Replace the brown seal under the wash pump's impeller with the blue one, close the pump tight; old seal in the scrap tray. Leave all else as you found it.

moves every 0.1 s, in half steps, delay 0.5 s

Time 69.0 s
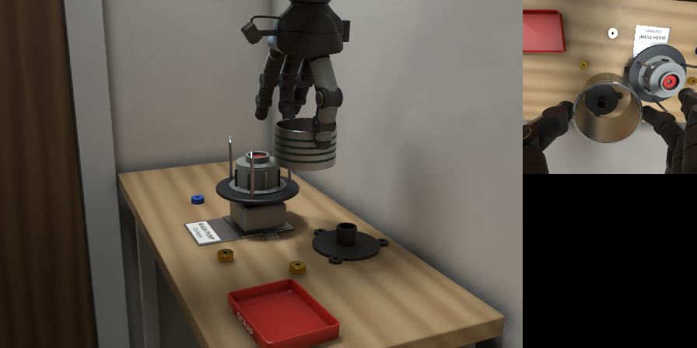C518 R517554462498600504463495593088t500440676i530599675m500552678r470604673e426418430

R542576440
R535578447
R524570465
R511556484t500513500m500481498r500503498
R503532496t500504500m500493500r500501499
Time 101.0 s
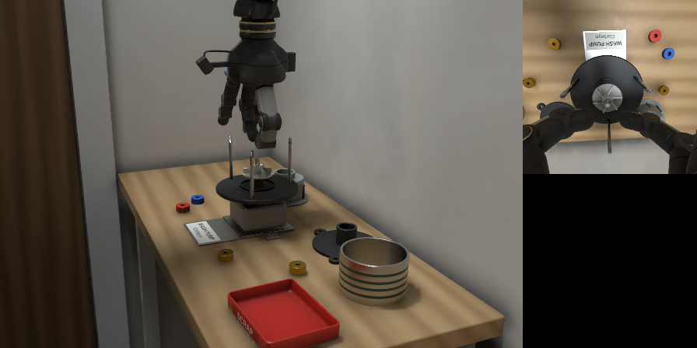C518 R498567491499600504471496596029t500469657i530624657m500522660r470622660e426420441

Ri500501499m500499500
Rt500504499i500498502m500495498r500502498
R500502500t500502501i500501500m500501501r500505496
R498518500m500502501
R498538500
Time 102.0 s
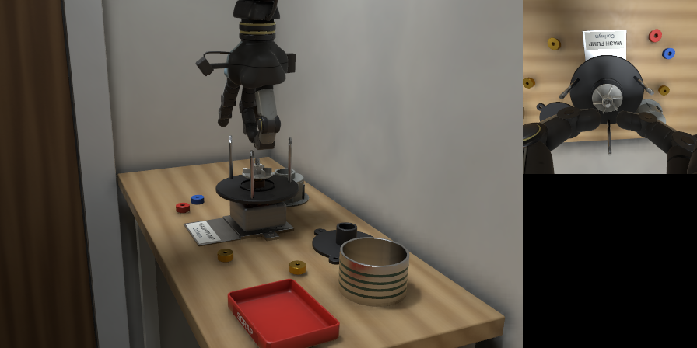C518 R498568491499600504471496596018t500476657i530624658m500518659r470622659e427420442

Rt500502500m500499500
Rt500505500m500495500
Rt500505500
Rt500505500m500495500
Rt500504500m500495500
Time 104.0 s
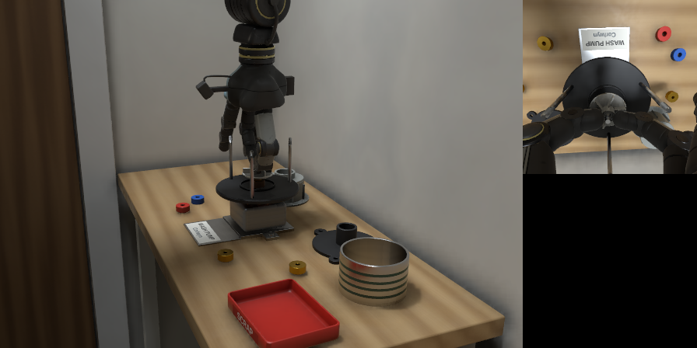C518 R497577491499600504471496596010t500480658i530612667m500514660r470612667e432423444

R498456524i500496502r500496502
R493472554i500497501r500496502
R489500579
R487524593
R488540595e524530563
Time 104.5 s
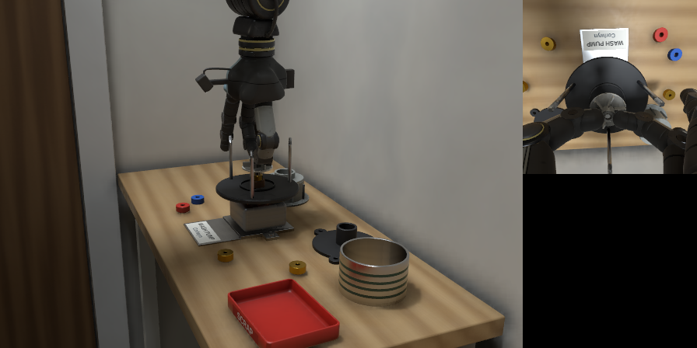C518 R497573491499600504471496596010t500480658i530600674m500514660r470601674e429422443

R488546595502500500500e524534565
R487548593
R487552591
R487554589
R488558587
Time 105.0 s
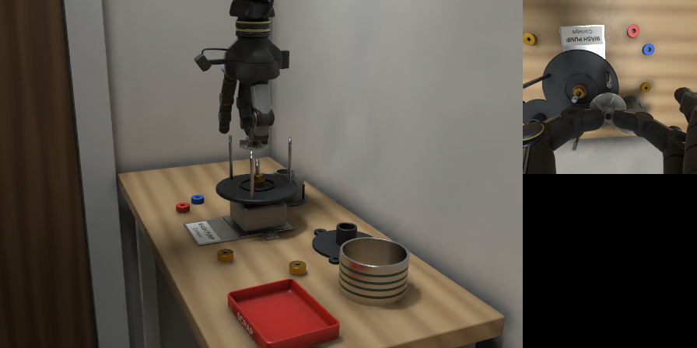C518 R495569506499600503471496596010t500480658i530595676m500514660r470596676e428423449

R489562581
R490566575
R493564552
R496554526t500504499m500495497r500499500
R499534506t500501500m500498499
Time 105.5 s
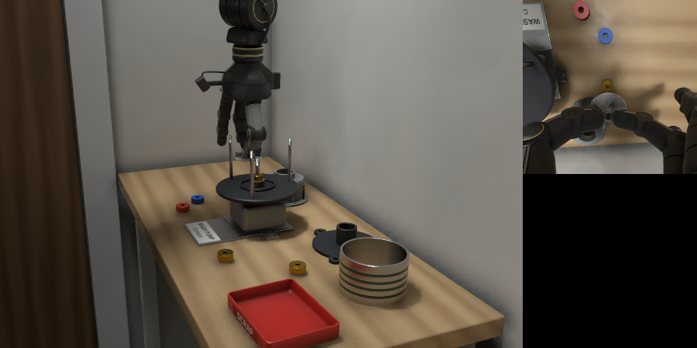C518 R492582531498600503471496596010t500480658i530595676m500514660r470596676e435434467

R500514500t500499500m500501500r500501500
Rr500501500
Rt500498500
Rt500497500i500511494m500505500r500510494
R500500500t500496500i500517491m500506500r500516490
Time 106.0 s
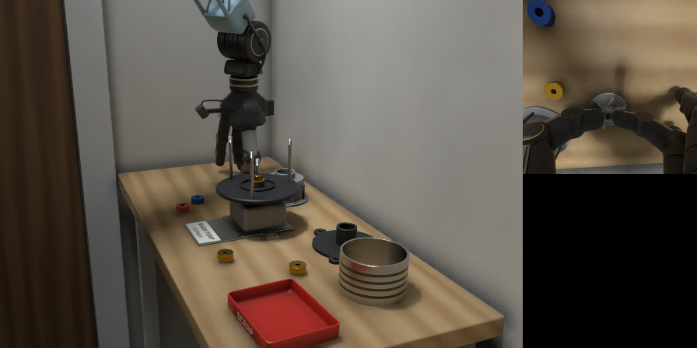C518 R489598548498600503471496596010t500480658i530595676m500514660r470596676e441447481

Rt500498500i500517490r500520487
Ri500515490m500503500r500516489
R500498498i500513491r500512492
R502478490i500510493r500508494
R504450478500502500500i500507494r500505496
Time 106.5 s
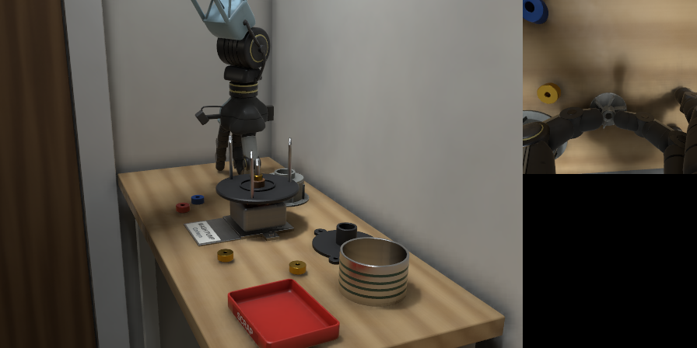C518 R489601548499600504471496596013t500479658i530597675m500515660r470598675e441448482

R505432456500504500500
R509430433i500502498r500501499
R511436419498504500500i500505496r500501499
R512440415
R510444415498504502500i500503497
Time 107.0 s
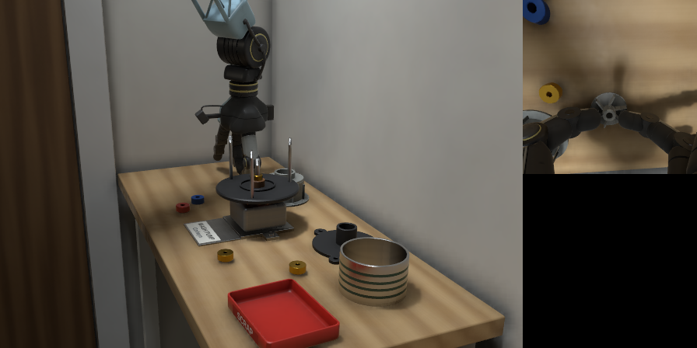C518 R489601548499600504471496596020t500477658i530620661m500521660r470621660e441447481

R513446411498504502500
R515448409498504500500
R513452409498504500500
R511458407498504502500
R514464405496504501500
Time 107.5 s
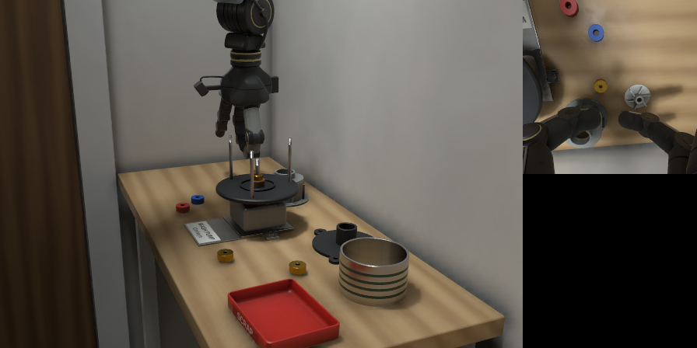C518 R492582530500600504474496596020t500477658i530624657m500521660r470624657e434433465

R513484419
R508508439498502500500
R506516464
R502508486
hold
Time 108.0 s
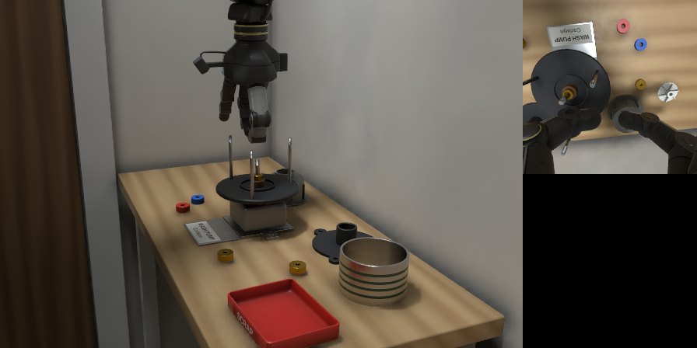C518 R495568505500600503477497597020t500477658i530625657m500521660r470625657e427422449

hold
R500528500
R500556500e528520527
R502568500500502500500e534526530
R500556502
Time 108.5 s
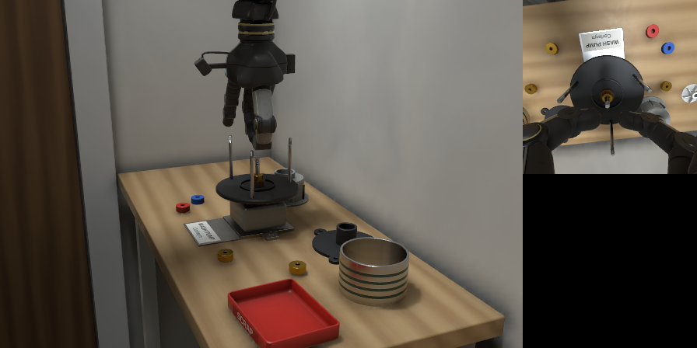C518 R497568491500600503479498598020t500477658i530625657m500521660r470625657e426420443

R498532500500500500500
hold
hold
Rt500502500m500498500
Rt500505500m500495500
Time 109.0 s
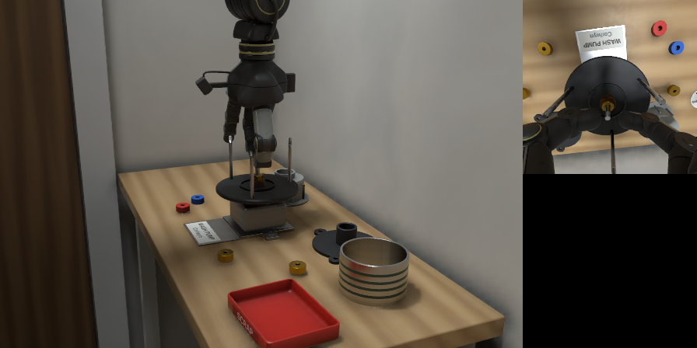C518 R498578491500600502479498598020t500477658i530625657m500521660r470625657e431424447

Rm500495500
Rt500505500m500495500
Rt500499499m500495500
R500500500m500495500
Rm500495500
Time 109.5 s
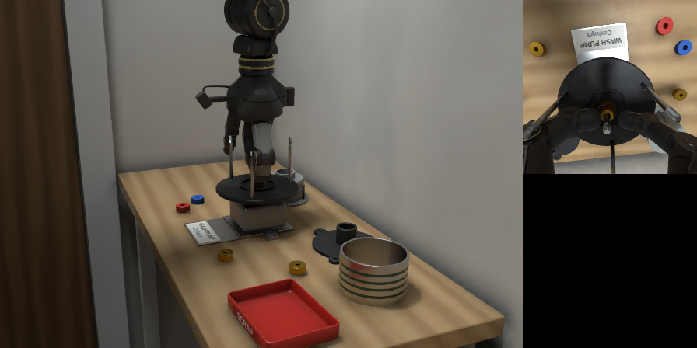C518 R497582491500600502479498598020t500477658i530625657m500521660r470625657e433425448

Rt500501499m500499499
Rt500503499i500498502m500498498r500498502
Rt500505498i500493506m500495497r500493506
hold
Rt500505498i500492506r500492506
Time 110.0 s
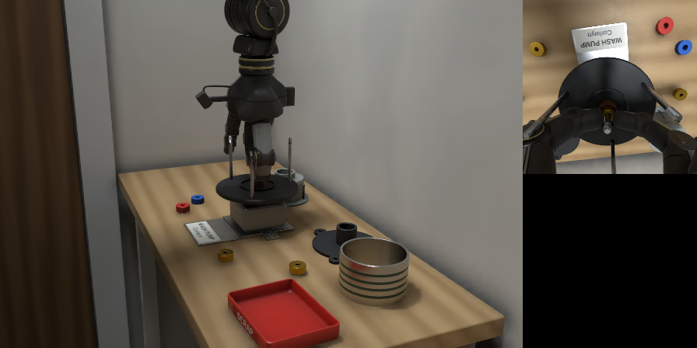C518 R497582491500600502479498598010t500480658i530625657m500513660r470625657e433425448

Ri500492506m500494497r500492506
Ri500492506r500492506
Ri500492505r500492505
R500498500i500492505r500492505
R500488500i500492505r500492505
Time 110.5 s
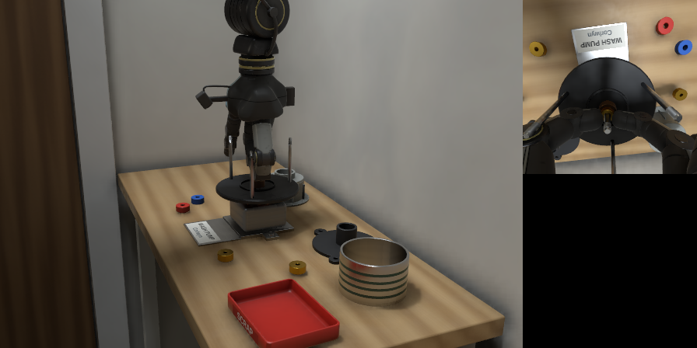C518 R497582491500600502479498598010t500479658i530620661m500513660r470620661e433425448

R500472500i500492505r500492505
R500450500i500492505r500493504
R497436504
R491432519
R481438539502500500500r500498501
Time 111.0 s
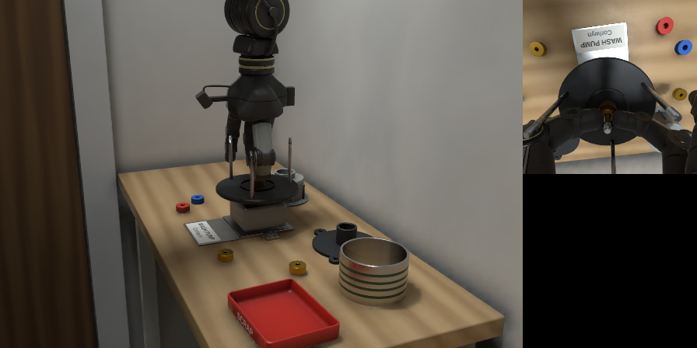C518 R497582491500600502479498598009t500480658i530608669m500513660r470608670e433425448

R469456564504500501500
R460476581504500503500
R457496588504500503500
R459512588506500501500
R460530581506500501500
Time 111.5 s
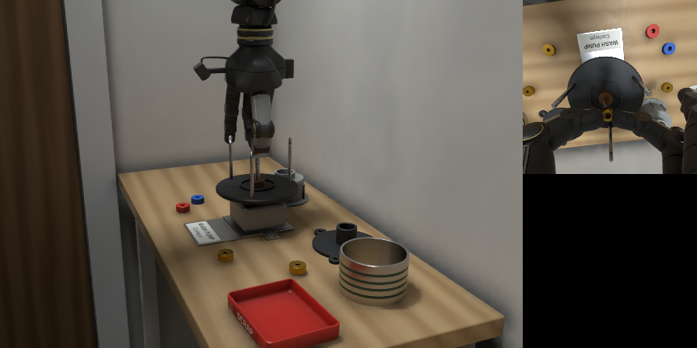C518 R497568492500600502479498598009t500480658i530598675m500513660r470599675e425420444

R463544577506500501500
R468560568506500501500
R472572556506500501500
R479582543506500501500
R482590534506500501500
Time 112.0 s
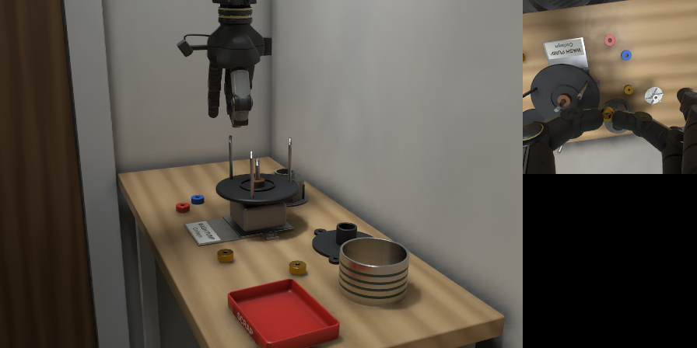C518 R486563513499600506479494598009t500480658i530598675m500513660r470598675e421420449

R489594520506500501500
R494592511506500501500
R499576504
R500554498t500503499m500495498r500499500
R498528498t500501499m500498499
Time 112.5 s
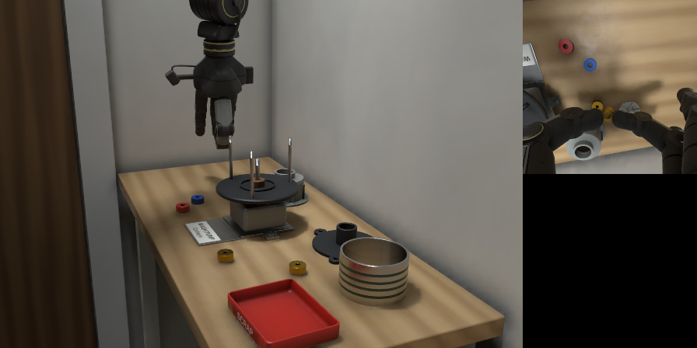C518 R479578530498600509480490597009t500480658i530598675m500513660r470598675e428428462

R500510498t500499500m500501500r500501500
R500502500r500501500
Rt500498500m500502500
Rt500497500i500509495m500505500r500508495
Rt500495500i500512493m500507500r500512493
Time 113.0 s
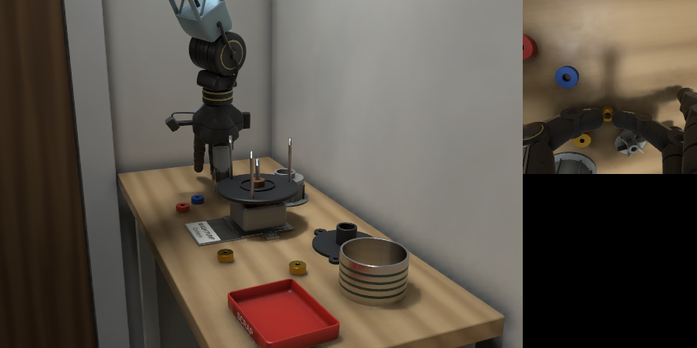C518 R476601534497599513480487597009t500480658i530598675m500513660r470598675e439439471

Rt500497500i500517489m500506500r500515491
Rt500499500i500516488r500515489
R500494498t500502500i500512491r500512491
R500470498t500498500i500509492m500504500r500510492
R500442498t500497500i500506495m500505500r500507494
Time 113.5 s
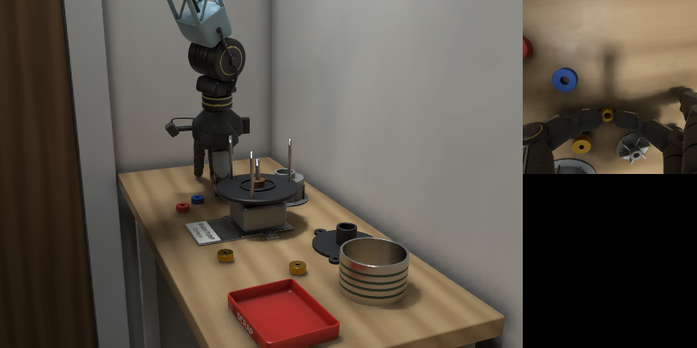C518 R476603534497599513480487597013t500478658i530600675m500515660r470599675e440439471

R501418496
R503408492498500502500r500502498e453456468
R509406481495500503500e453458466
R515410470493502503500e462462459
R526418454493502503500
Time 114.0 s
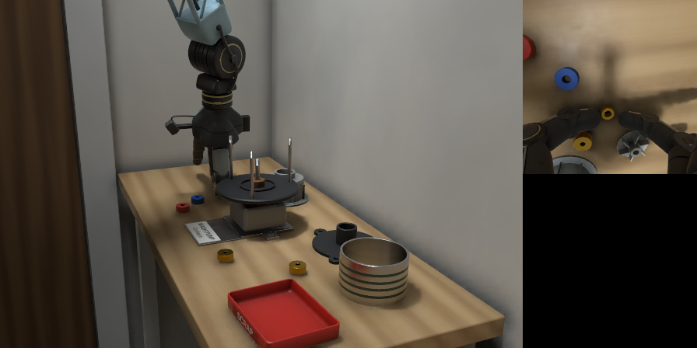C518 R476601534497599513480487597021t500476658i530621660m500521660r470621660e438438470

R532428440493502503500
R536442431494502501500
R537454423494500501500
R540470415493500503500
R545482414493502503500
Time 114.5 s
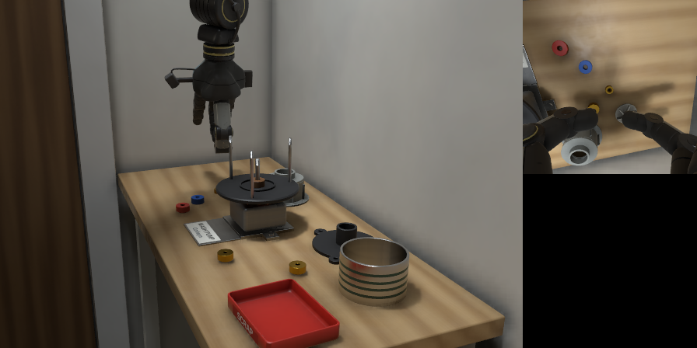C518 R478577530496599511480489597029t500473658i530624657m500525661r470625657e427426460

R545496412493502503500
R540510415493502503500
R531530436494502501500
R521540459494500501500
R511530482
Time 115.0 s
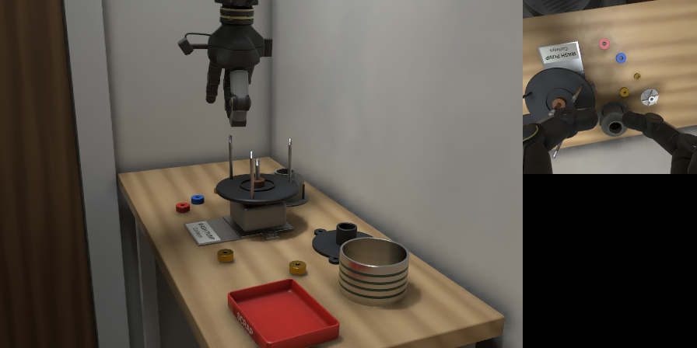C518 R487563513495600507481493598029t500473658i530624657m500525661r470625657e423420448

R503510494
hold
hold
R500524500
R500546500
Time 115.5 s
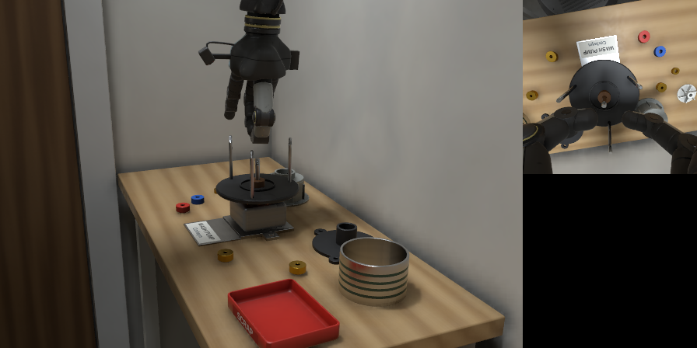C518 R497567491493600501483498598029t500473658i530624657m500525661r470625657e428421444

R500560502
R498560502
R498554500
R500542500
R500524500
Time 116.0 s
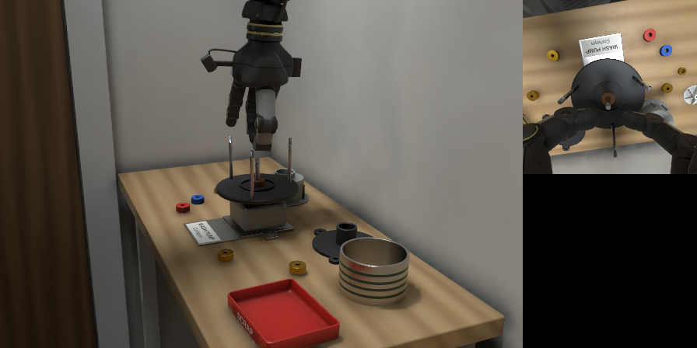C518 R497570491493600500483498598029t500473658i530624657m500525661r470625657e430423444

hold
hold
Rt500503500m500498500
Rt500506500m500495500
Rt500502500
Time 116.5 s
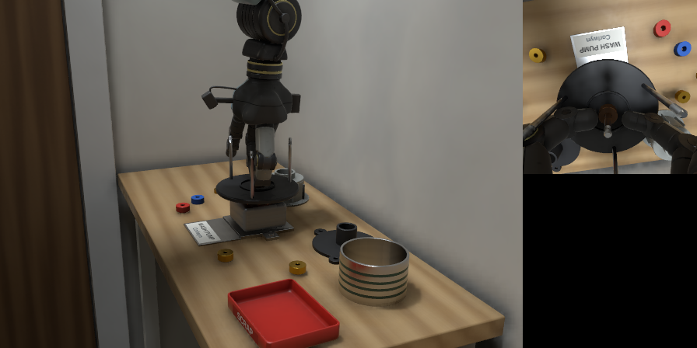C518 R497585491493600500483499598029t500473658i530624657m500525661r470625657e438428449

Rt500499500m500495500
Rt500499500m500495500
Rm500495500
Rt500509496i500497503m500487493r500497503
Rt500519489i500493506m500474482r500493506
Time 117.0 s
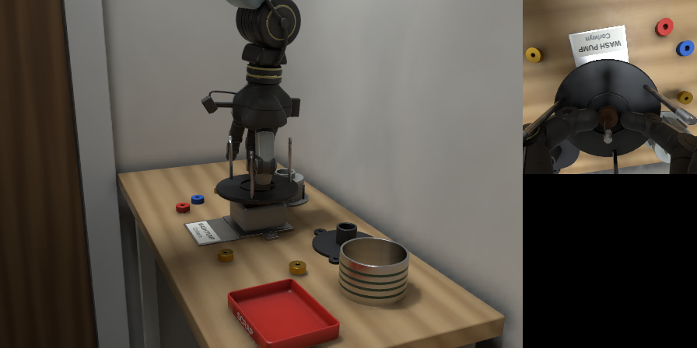C518 R497585491493600500483498598024t500475658i530624657m500522660r470625657e439429449

Rt500526484i500493506m500465472
Rt500524485i500492506m500466474r500492506
Rt500526484i500492506m500464473r500492506
Ri500492506r500492506
Ri500492505r500492505
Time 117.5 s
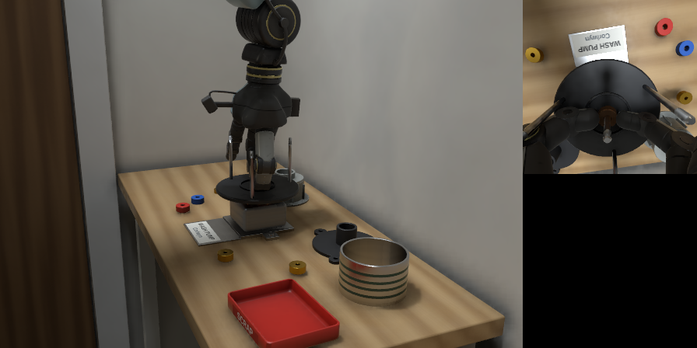C518 R497585491493600500483498598020t500475658i530624657m500518660r470624657e438429449

Rt500525484i500492505m500463472r500492505
R500498500i500493504r500492505
R500496500i500492504r500492505
R500492500
R500490500i500494503r500496502
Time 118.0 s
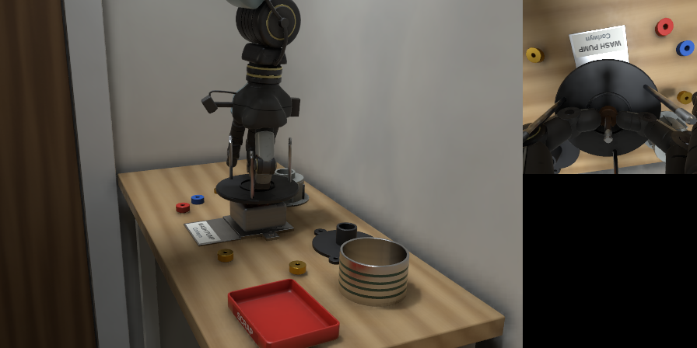C518 R497585491493600500483499598017t500477658i530611668m500518660r470612667e438429449

R500490500i500494503
R502490500
R502488500r500498501
R500490500
R500488500
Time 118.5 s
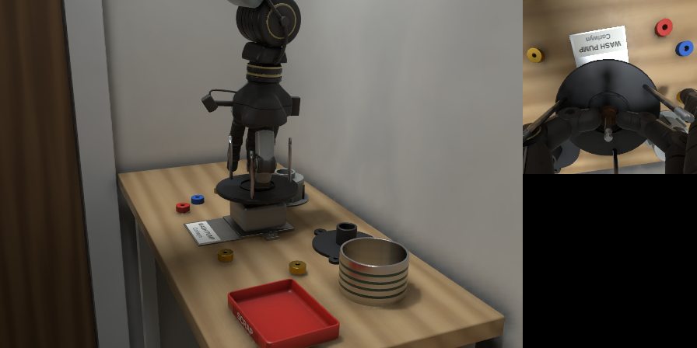C518 R497585491493600500483498598017t500477658i530600674m500517661r470601674e438428449

R500486500t500526481r500498500
R500486498
R500488498
R500482500r500498501
R500482500
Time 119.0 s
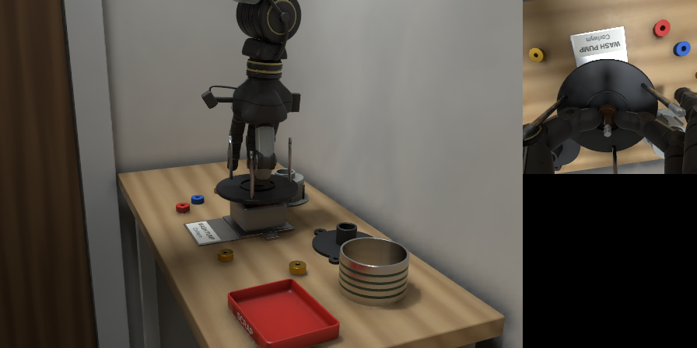C518 R497583491493600500483498598016t500477659i530595676m500516660r470598675e437428448

hold
hold
hold
R500500498t500514491m500480487
Rt500500499m500499500
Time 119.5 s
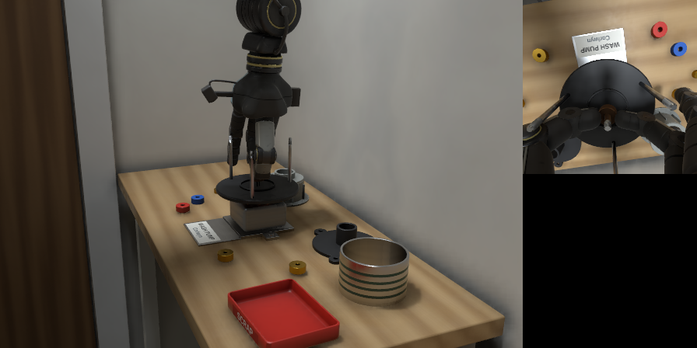C518 R497580491493600500483498598016t500477660i530595676m500516661r470595676e436427448

Rt500499500m500500501
Rt500499500m500501500
Rt500498500m500501500
R500502500m500502499
Rt500495500i500502499m500506500r500502499
Rt500497499i500515492m500507499r500516492
Rt500499499i500517491m500504500r500520489
Rt500502499i500516490r500523485
R500506500i500514490m500499500r500514490
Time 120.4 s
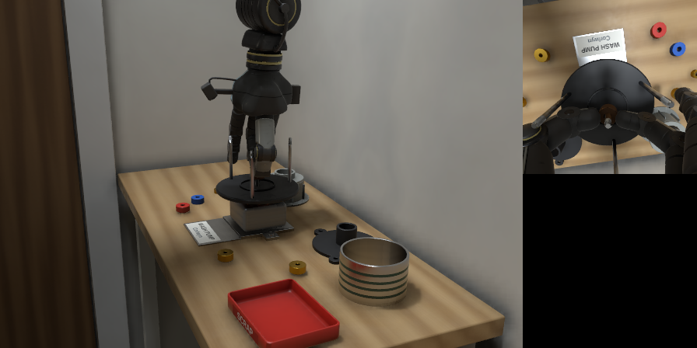C518 R497580491493600500483498598018t500476659i530595676m500517661r470594677e435426447

R500516500i500512490r500511491
R498518500t500505500i500511491m500496500r500507494
R498510500t500501500m500495500
Rt500500499m500495500
R500500502t500504498i500500501m500493497r500500501
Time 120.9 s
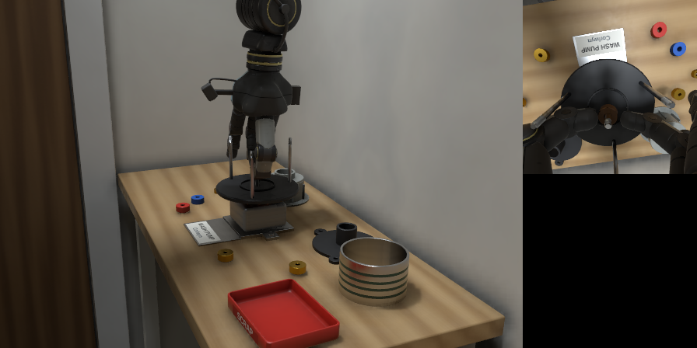C518 R497580491493600500483498598027t500473658i530609669m500523660r470610669e436426447

Rt500514492i500494505m500479487r500494505
Rt500523487i500493506m500468477r500493506
Rt500525485i500490508m500465474r500490508
Rt500525485i500494505m500465474r500494505
Rt500525486i500495503r500496503
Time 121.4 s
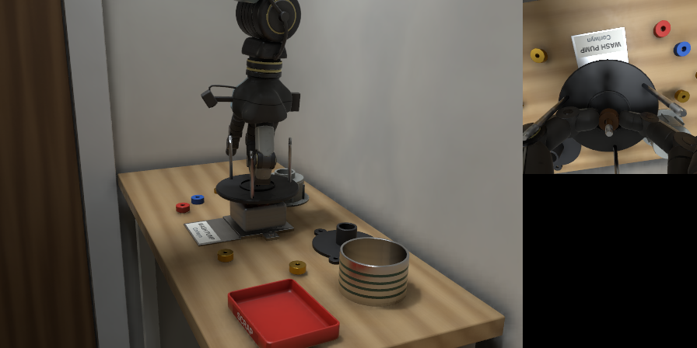C518 R497583490493600500483498598022t500475658i530625657m500520661r470624657e437427448

Ri500497502r500497502
Rm500464474
R500494502i500494503
R500488502i500496503r500498501
R500480502i500496502r500498501
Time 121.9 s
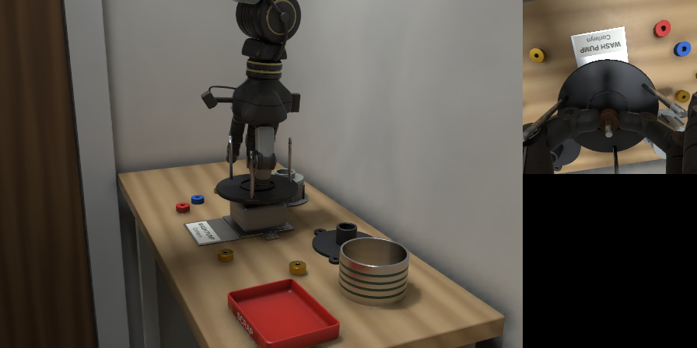C518 R497583490493600500483498598017t500477656i530612668m500518659r470612668e437428448

R500472502i500496502m500463472r500497502
R500466502i500501499r500496502
R500464502
R500456502
R502454502r500497501
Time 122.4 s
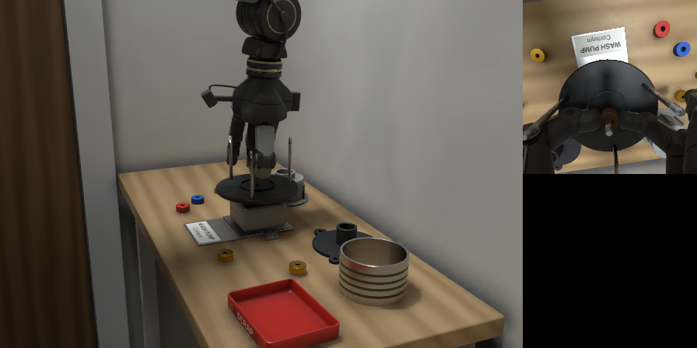C518 R497582490493600500483498598017t500478657i530606671m500519660r470607670e437427448

R500464502r500496502
R500484500
R500504498r500495502
hold
hold
